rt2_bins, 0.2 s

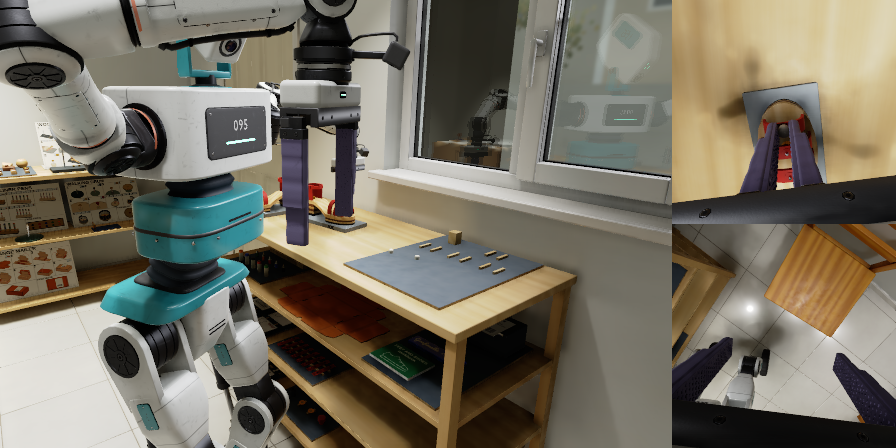R 459 -277 320, 0 0 -100, 0 -100 0, 128. L 109 698 92, 0 0 -100, -35 -94 0, 14. Base. Camera 687 -775 472, -37 89 -28, 92 39 1

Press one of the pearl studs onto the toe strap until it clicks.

0 128 128 128 128 128 128 0 128 128 125 128 128 128 208 128 128 128
